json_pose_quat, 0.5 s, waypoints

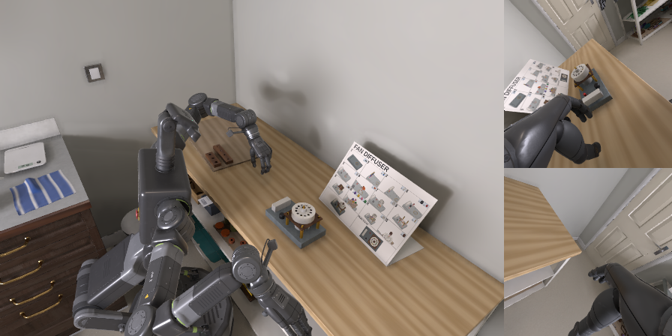R 300 -603 183, 0 0 -100, 70 -71 0, 96, tips 15 -12 123, 21 106 124, 4 106 125, -13 107 122, -28 104 102. L 449 111 150, 0 -1 -100, -39 92 -1, 46, tips 15 -16 125, 23 -77 125, 6 -78 125, -10 -41 66, -21 -40 59. Base. Camera 90 -1040 1033, 22 78 -59, 96 -28 -1
{"right": {"position": [0.300, -0.603, 0.183], "rotation": [0.000, -0.926, -0.378, -0.001], "gripper": 0.096, "thumb": [0.015, -0.012, 0.123], "index": [0.021, 0.106, 0.124], "middle": [0.004, 0.106, 0.125], "ring": [-0.013, 0.107, 0.122], "little": [-0.028, 0.104, 0.102]}, "left": {"position": [0.449, 0.111, 0.150], "rotation": [0.001, -0.201, 0.980, -0.004], "gripper": 0.046, "thumb": [0.015, -0.016, 0.125], "index": [0.023, -0.077, 0.125], "middle": [0.006, -0.078, 0.125], "ring": [-0.010, -0.041, 0.066], "little": [-0.021, -0.040, 0.059]}, "base": [0.000, 0.000, 0.000]}

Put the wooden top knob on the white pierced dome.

{"right": {"position": [0.299, -0.603, 0.183]}, "left": {"position": [0.383, 0.299, 0.130], "rotation": [0.000, -0.372, 0.928, 0.002], "ring": [-0.010, -0.040, 0.065], "little": [-0.022, -0.040, 0.059]}}
